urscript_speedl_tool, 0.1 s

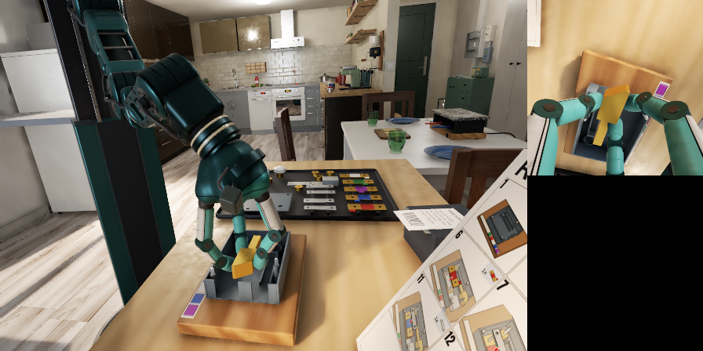R -47 239 357, 3 100 -2, -91 3 40, 25, tips 0 -24 152, 16 9 151, -18 10 151. Base. Camera 1154, -2 33 95, 100 7 0

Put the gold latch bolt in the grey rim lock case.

speedl(in_tool([0.000, 0.003, 0.104, 0.00, 0.00, 0.00]), a=5)
rq_move(238)
set_thumb([0.000, 0.000, 0.000])
set_index([0.000, 0.000, 0.000])
set_middle([0.000, 0.000, 0.000])
set_base([0.000, 0.000, 0.00])
